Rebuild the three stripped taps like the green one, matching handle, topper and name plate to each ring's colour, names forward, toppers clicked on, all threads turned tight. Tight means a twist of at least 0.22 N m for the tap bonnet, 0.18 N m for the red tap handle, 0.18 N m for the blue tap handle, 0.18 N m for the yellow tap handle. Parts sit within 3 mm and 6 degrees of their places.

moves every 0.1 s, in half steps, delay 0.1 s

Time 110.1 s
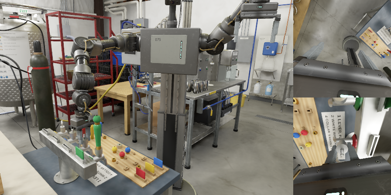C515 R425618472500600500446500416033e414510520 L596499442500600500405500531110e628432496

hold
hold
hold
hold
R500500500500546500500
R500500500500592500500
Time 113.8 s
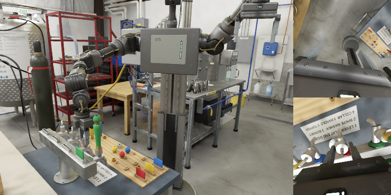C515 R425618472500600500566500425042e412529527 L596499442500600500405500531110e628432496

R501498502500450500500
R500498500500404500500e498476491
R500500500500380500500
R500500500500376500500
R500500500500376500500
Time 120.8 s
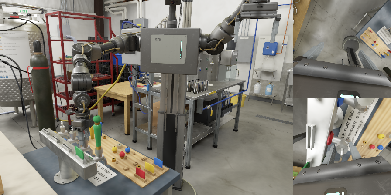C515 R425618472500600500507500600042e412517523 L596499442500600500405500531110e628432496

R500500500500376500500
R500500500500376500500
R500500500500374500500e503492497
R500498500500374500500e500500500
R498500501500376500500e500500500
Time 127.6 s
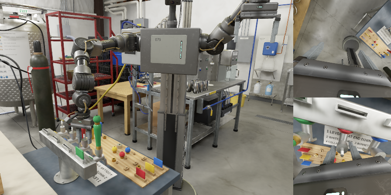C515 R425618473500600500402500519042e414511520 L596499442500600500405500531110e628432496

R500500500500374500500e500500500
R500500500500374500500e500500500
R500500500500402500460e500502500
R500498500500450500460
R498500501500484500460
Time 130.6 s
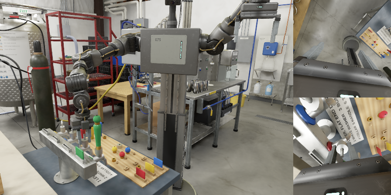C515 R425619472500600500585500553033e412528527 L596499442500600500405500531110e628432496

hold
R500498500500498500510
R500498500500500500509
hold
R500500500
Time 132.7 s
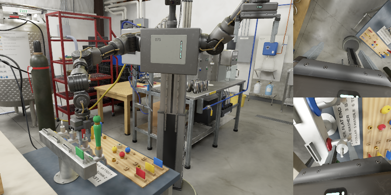C515 R425619472500600500552500585033e412522525 L596499443500600500405500531110e628432496

R500498500500382500500
R500498500500384500500
R500498500500384500500
R500498500500384500500e505470491
R500498500500384500500
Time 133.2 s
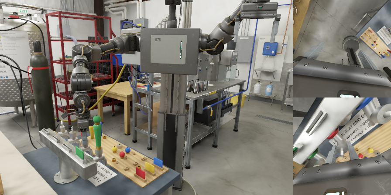C515 R425619473500600500462500592033e413518523 L596499442500600500405500531110e628432496

R499498498498384501500
R499498498498384501500
R499498498500386500500
R502498499500384500500e506484492
R502498499500384500500e502494499
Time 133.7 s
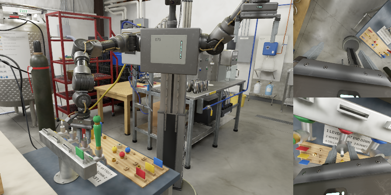C515 R425619473500600500401500515033e414511520 L596499443500600500405500531110e628432496

R502498499500384500500e498500504
R502498499500384500500e500502500
R502498499500388500500
R502498499500424500500
hold
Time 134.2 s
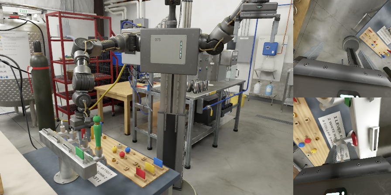C515 R425619473500600500435500424033e415510520 L596499442500600500405500531110e628432496

R502498499500494500500
hold
hold
R502498499500500500510
R502498499500500500509
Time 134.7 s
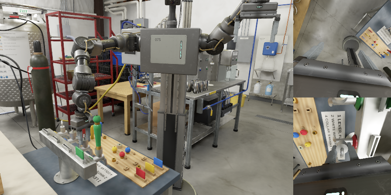C515 R425618472500600500447500415038e415509520 L596499442500600500405500531110e628432496

hold
hold
R498500501500522500500
R498500501500564500500
R498500501500600500500
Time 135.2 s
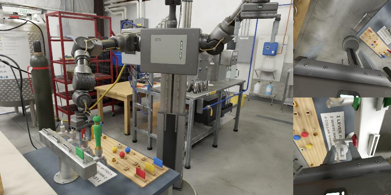C515 R425618472500600500431500427042e415511520 L596499442500600500405500531110e628432496

R500502500500614500500
R500500500500614500500
R501500502500616500500
R498500501500616500500
R498500501500614500500
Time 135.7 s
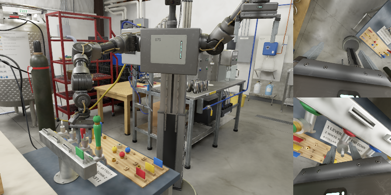C515 R425618472500600500401500511042e413516523 L596499442500600500405500531110e628432496

R501500502500614500500
R501500502500614500500
R500500500500616500500
R500500500500616500500
R500500500500618500500
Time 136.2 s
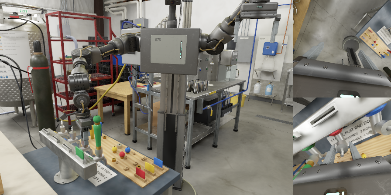C515 R425618472500600500467500594042e412524526 L596499442500600500405500531110e628432496

R500500500500616500500
R500500500500614500500
R500500500500614500500e503508500
R500500503500614500500
R500498500500616500500e500500500
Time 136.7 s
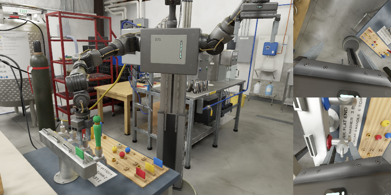C515 R425618472500600500556500583042e412528527 L596499442500600500405500531110e628432496

R500500500502616499500e502500499
R502500499500616500500e502494496
R500500500500594500460
R500500500500552500460
R500500500500516500460
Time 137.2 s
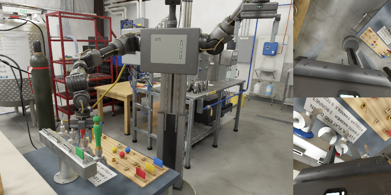C515 R425618472500600500600500503037e412529527 L596499442500600500405500531110e628432496

R501500502500502500463
hold
hold
R500500500500478500500
R500500500500436500500
R500500500500400500500
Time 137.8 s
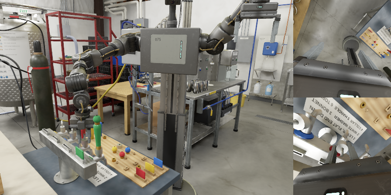C515 R425618472500600500599500513033e412528527 L596499442500600500405500531110e628432496

R500500500500386500500
R500500500500384500500e498474491
R500500500500384500500
R500500500500384500500
R500500500500384500500
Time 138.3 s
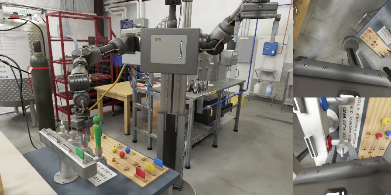C515 R425618472500600500542500591033e412523525 L596499442500600500405500531110e628432496

R500500500500384500500
R500500500500384500500e504470489
R500500500500384500500
R500500500500384500500
R500500500500384500500
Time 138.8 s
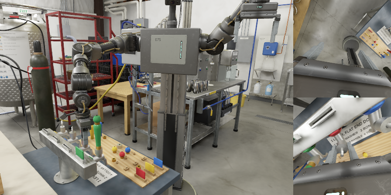C515 R425618473500600500436500577033e413516522 L596499442500600500405500531110e628432496

R500500500500384500500
R500500500498384501500
R500500500498384501500
R502500499500384500500e505492496
R502500499500386500500
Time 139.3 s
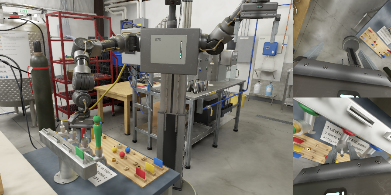C515 R425618473500600500400500494033e414511520 L596499442500600500405500531110e628432496

R502500499500384500500e502500499
R502500499500384500500e500500503
R502500499500406500500e498506501
R502500499500448500500
hold
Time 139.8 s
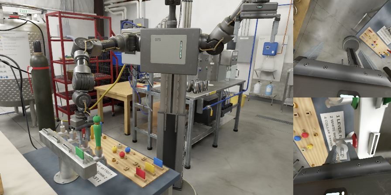C515 R425618473500600500446500416033e414510520 L596499442500600500405500531110e628432496

hold
hold
R502500499500500500510
R502500499500500500509
hold
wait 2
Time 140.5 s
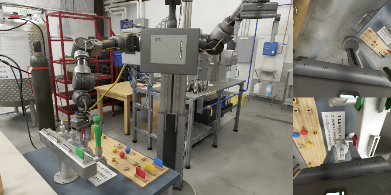C515 R425618472500600500447500415042e415510520 L596499442500600500405500531110e628432496

hold
R498498501500522500500
R498500501500564500500
R498500501500600500500
R500500500500614500500
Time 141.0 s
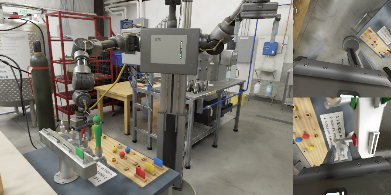C515 R425618472500600500425500434042e413513521 L596499442500600500405500531110e628432496

R500500500500616500500
R500500500500614500500
R498500501500616500500
R501500502500616500500
R500500500500616500500
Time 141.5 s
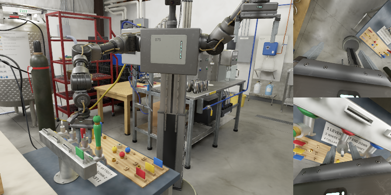C515 R425618472500600500405500530042e412520524 L596499442500600500405500531110e628432496

R500500500500616500500
R500500500500616500500e499516506
R500500500500616500500
R501500502500616500500
R501500502500616500500
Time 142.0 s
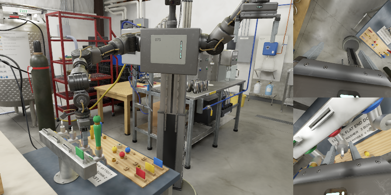C515 R425618472500600500467500594042e412524526 L596499442500600500405500531110e628432496

R500500500500616500500
R498500501500614500500e502506499
R498500501500614500500
R500498500500616500500e500496497
R501500502502616499500
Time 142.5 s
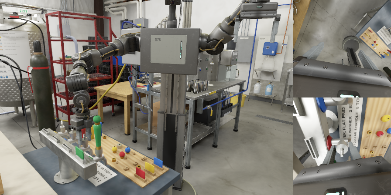C515 R425618472500600500572500570042e412528527 L596499442500600500405500531110e628432496

R502498499500614500500e502498499
R500500500500596500460
R499500498500552500460
R500500500500518500460
R500500500500502500466
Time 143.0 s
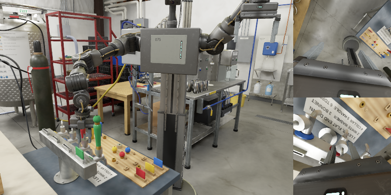C515 R425618472500600500600500502033e412529527 L596499442500600500405500531110e628432496

hold
R500500500500498500500
R500500500500478500500
R500500500500436500500
R500500500500400500500
R500500500500384500500
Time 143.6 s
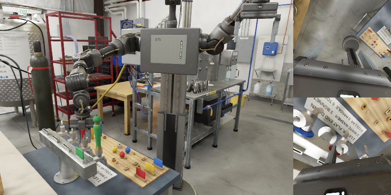C515 R425618472500600500598500521033e412528527 L596499442500600500405500531110e628432496

R500500500500386500500e498474491
R500500500500386500500
R500500500500384500500
R500500500500384500500
R500500500500384500500
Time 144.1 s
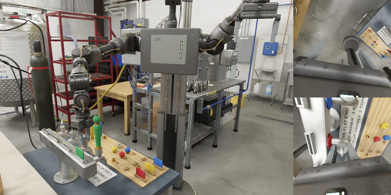C515 R425618472500600500522500598033e412521525 L596499442500600500405500531110e628432496

R500500500500386500500
R500500500500384500500e505470488
R500500500500384500500
R500500500500384500500
R500500500500386500500
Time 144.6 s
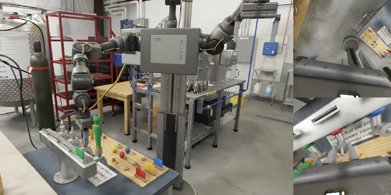C515 R425618473500600500435500576033e413515523 L596499443500600500405500531110e628432496

R500500500500384500500
R500500500500382500500
R502500499500384500500e506488495
R502500499500384500500e502500499
R502500499500384500500e500500503
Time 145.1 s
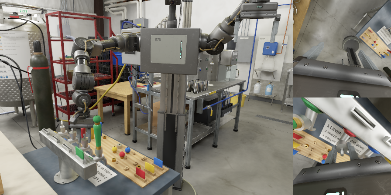C515 R425618473500600500401500484033e414510520 L596499442500600500405500531110e628432496

R502500499500384500500e500504500
R502500499500406500500
R502500499499448498500
hold
hold
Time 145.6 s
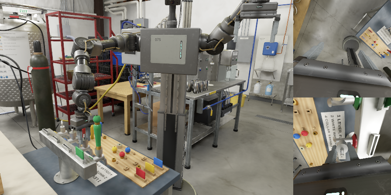C515 R425618473500600500446500416033e415510520 L596499442500600500405500531110e628432496

hold
R502500499500500500510
R502500499500500500509
hold
hold
R500500500500522500500
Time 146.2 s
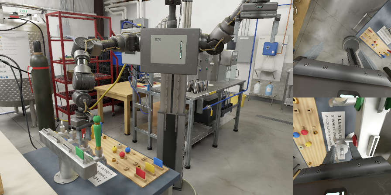C515 R425618472500600500447500415042e415510520 L596499442500600500405500531110e628432496

R498500501500564500500
R498500501500600500500
R498500501500614500500
R500500500500616500500
R500500500500616500500
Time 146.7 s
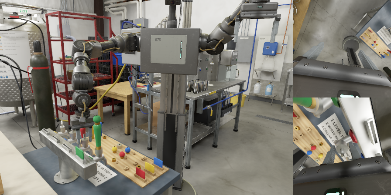C515 R425618472500600500408500460042e413514522 L596499442500600500405500531110e628432496

R500500500500614500500
R498500501500616500500
R500500500500616500500
R501500502501616502500
R500500500501614502500
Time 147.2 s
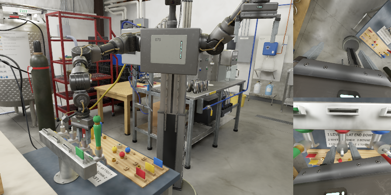C515 R425618472500600500419500558042e412521525 L596499442500600500405500531110e628432496

R500500500500614500500
R500500500500616500500
R500500500500616500500
R501500502500616500500e501512504
R501500502500616500500e498502504
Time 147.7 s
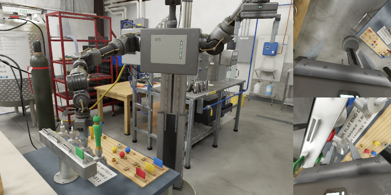C515 R425618472500600500518500598042e412528527 L596499442500600500405500531110e628432496

R500500500500616500500e500498497
R500500500500616500500
R500500500500614500500e500500500
R498500501500616500500
R499498498500594500460e500494497
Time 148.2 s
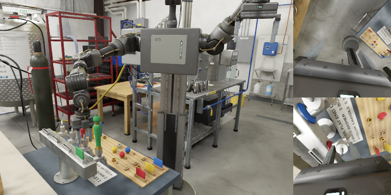C515 R425618472500600500594500535042e412528527 L596499442500600500405500531110e628432496

R501500502500552500460
R500498500500516500460
hold
R501500502500500500490
R501500502500500500490
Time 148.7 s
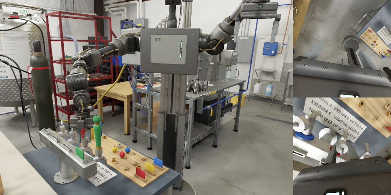C515 R425618472500600500600500503033e412527527 L596499442500600500405500531110e628432496

R501500502500478500490
R501500502500436500500
R501500502500400500500
R501500502500386500500
R500500500500384500500
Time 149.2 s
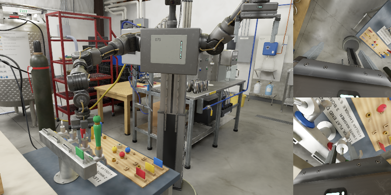C515 R425618472500600500587500550033e411526527 L596499442500600500405500531110e628432496

R500500500500384500500
R500500500500384500500e503472487
R500500500500384500500
R500500500500386500500
R500500500500384500500
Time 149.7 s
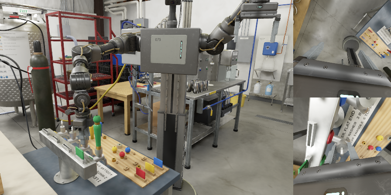C515 R425618472500600500492500600033e412519524 L596499442500600500405500531110e628432496

R500500500500384500500
R499500498500384500500
R499500498500384500500
R499500498498382501500e508468488
R499500498498384501500
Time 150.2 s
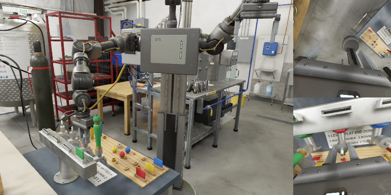C515 R425618473500600500410500544033e413512521 L596499443500600500405500531110e628432496

R499500498500384500500e506486492
R500500497500384500500e502500499
R500500497500386500500
R502500499500386500500e501496502
R502500499498384501500e497502503
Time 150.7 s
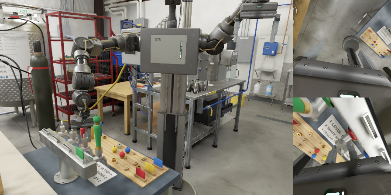C515 R425618473500600500411500455033e415510520 L596499443500600500405500531110e628432496

R502500499500404500500
R502500499500448500500
hold
hold
hold
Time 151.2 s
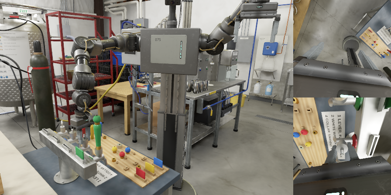C515 R425618473500600500447500415033e415509520 L596499442500600500405500531110e628432496

R502500499500500500510
R502500499500500500509
hold
hold
R500500500500522500500
R500500500500564500500
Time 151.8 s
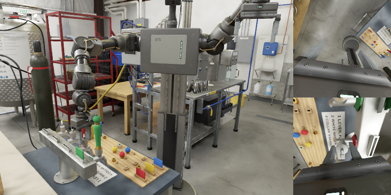C515 R425618472500600500446500416042e415509520 L596499442500600500405500531110e628432496

R498500501500598500500
R498500501500612500500
R498500501500616500500
R501500502500616500500
R500500500500616500500
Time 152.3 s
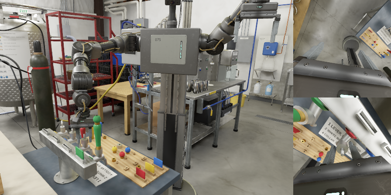C515 R425618472500600500401500490042e413515522 L596499442500600500405500531110e628432496

R500500500500616500500
R500500500500614500500
R500500500500614500500
R500500500500616500500
R501502502500616500500
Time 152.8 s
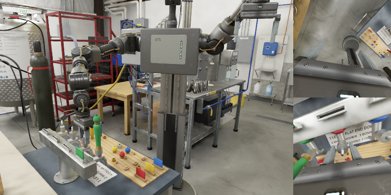C515 R425618472500600500448500586042e411523526 L596499442500600500405500531110e628432496

R500500500501616502500
R498500501501614502500
R500500500500616500500e501514504
R500500500500616500500e501506502
R500500500500614500500e501502502
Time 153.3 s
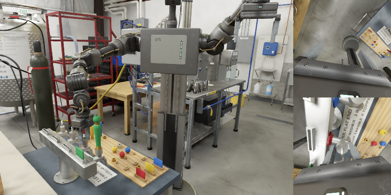C515 R425618472500600500538500593042e412527527 L596499442500600500405500531110e628432496

R501500502500616500500e500498500
R501500502500616500500e498500501
R500498500500614500500e498498501
R500500500500594500460
R500500500500552500460
